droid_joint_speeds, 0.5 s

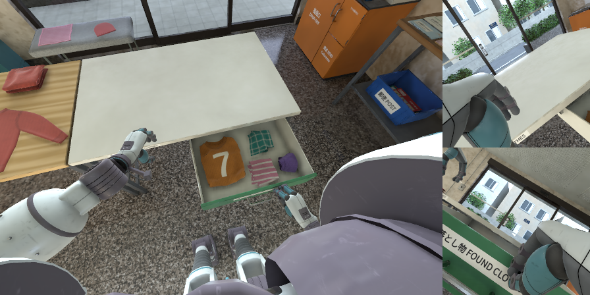R joints -11 68 -72 114 -98 -76 135, 190 -300 748, 69 11 -72, 71 12 70, 0, tips 21 49 153, 30 64 154, 6 57 151. L joints 15 60 -44 135 -1 -53 65, 468 179 892, 26 -13 -96, -94 18 -28, 56, tips 21 -20 153, 30 -96 155, 6 -97 154. Torso joints 554. Base. Head -15 64. Camera 106 -16 1513, 43 -11 -90, -26 -97 0

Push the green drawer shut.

[0.07, -0.03, 0.06, -0.03, 0.03, 0.05, 0.02, 1.00, 0.000, 0.000, 0.000, 0.000, 0.000, 0.000, 0.000, 0.000, 0.000, 0.00, 0.00, 0.00, 0.00, 0.00, 0.00, 0.00, 0.52, 0.000, 0.000, 0.000, 0.000, 0.000, 0.000, 0.000, 0.000, 0.000, 0.000, 0.001, 0.000, 0.001, 0.00, 0.00]
